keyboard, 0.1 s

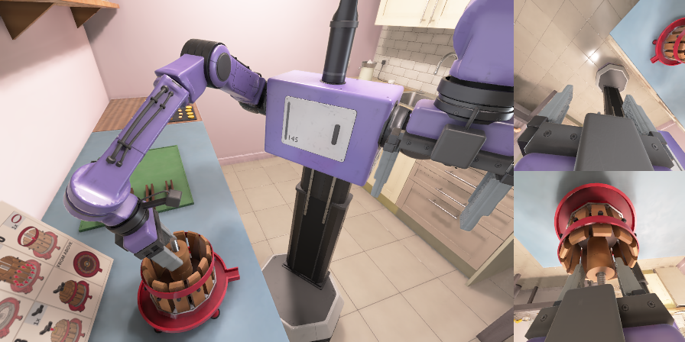R -179 431 321, 33 93 16, -44 0 90, 58. L 223 201 235, 0 100 0, -81 0 58, 94. Base. Camera 1468, 1 56 83, 100 -2 0

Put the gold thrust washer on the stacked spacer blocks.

R> a8 r16 w9 e1 j1
